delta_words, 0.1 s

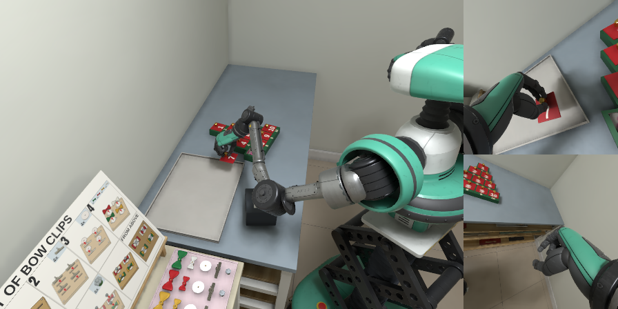R 663 584 1160, 0 100 0, -57 0 82, 10, tips 15 29 124, 15 65 126, 6 44 74, -10 40 66, -22 39 59. L -27 821 985, 0 100 0, 98 0 -19, 8, tips 15 -35 124, 23 -58 125, 6 -58 126, -10 -43 56, -22 -42 51. Base. Camera 928, 0 64 77, 100 0 0

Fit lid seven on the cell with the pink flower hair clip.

R right 0 open 1t500500500i500500500m500500500r500500499l500500499 L right 40 away 38 cw 1 close 8t499493498i499502499m500504498r500500500l501500501
